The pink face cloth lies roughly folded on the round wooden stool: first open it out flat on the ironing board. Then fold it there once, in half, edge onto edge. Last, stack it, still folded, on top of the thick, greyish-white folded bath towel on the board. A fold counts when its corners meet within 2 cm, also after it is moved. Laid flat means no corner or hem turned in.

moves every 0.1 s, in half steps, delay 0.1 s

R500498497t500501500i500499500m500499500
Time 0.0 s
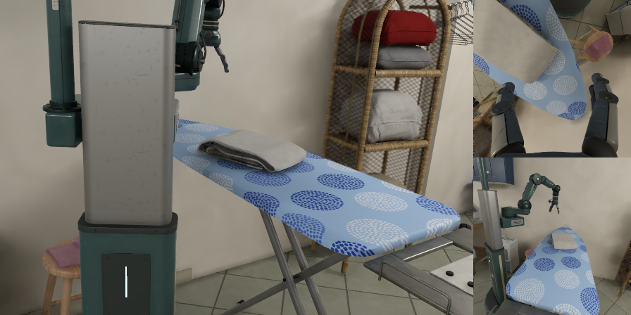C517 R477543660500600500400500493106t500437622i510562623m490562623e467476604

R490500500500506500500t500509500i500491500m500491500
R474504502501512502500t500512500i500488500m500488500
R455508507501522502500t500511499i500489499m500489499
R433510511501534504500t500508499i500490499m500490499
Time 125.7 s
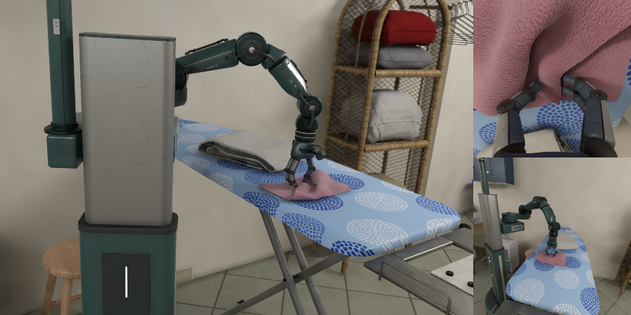C517 R552614586497600498417497444030t500478621i510522623m490522623e509520587

R501504502t500503501i500495500
Rt500503501i500495500m500495500
R500504500t500504501i500495500m500495500
R500504500t500504500i500495500m500495500
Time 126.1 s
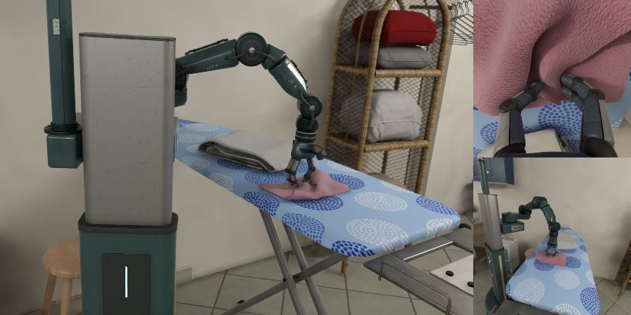C517 R552614587498600498417497444023t500481622i510518623m490519623e510521587

R500504500t500504500i500495500m500495500
R500504500t500505500i500494500m500494500
R500504500i500494499m500494499
R501504502t500499500i500494500m500493499
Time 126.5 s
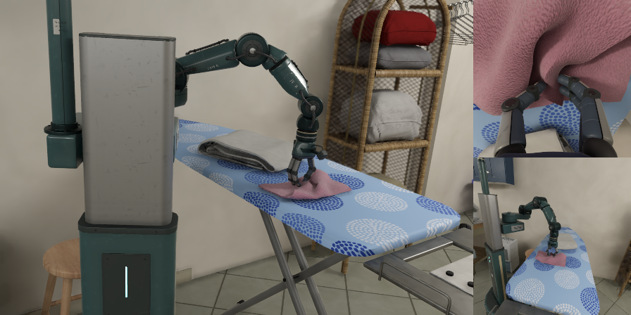C517 R553614587498600498417497444016t500484622i510513624m490517624e510521587

Rm500492499
R500504500
R497502500500500500500t500506499i500495498m500493497
R488494497502496496500t500518492i500486493m500484492
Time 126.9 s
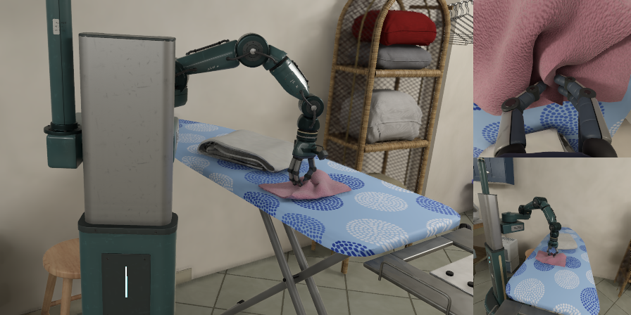C517 R553614587497600498417497444013t500484622i510509624m490515625e510521587

R477484493505494494500t500529484i500478487m500476487
R465476487505492491500t500527483i500479487m500477488
R459474483507490490500t500517489i500485491m500486493
R459484483507490492500t500511494i500489495m500490496
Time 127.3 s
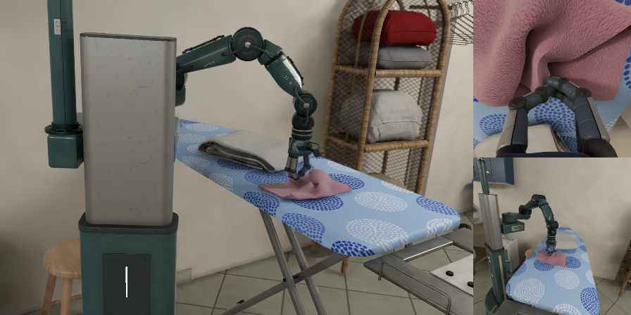C517 R549611586502600501419502441000t500501615i510498618m490500618e505516586

R461498482505492494500t500490508i500511506m500509506
R468504482504494495500t500494504i500506503m500505503
R483502491503496498500t500491506i500510504m500508504
Rt500492504i500507502m500505502
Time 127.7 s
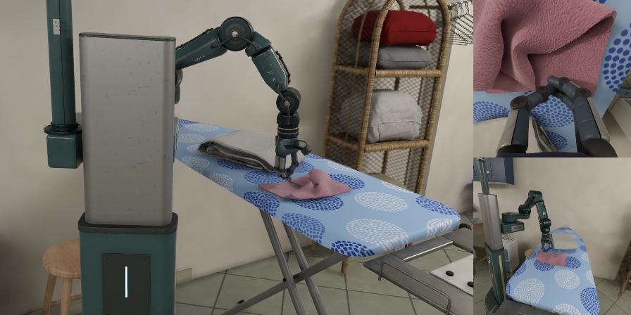C517 R541610582508599506424510436000t500499618i510501621m490503621e498510583

hold
R502498499t500493502i500506501m500505501
R514494502498502501500t500487500i500513500m500513500
R530490507496506505500t500485500i500515500m500516500
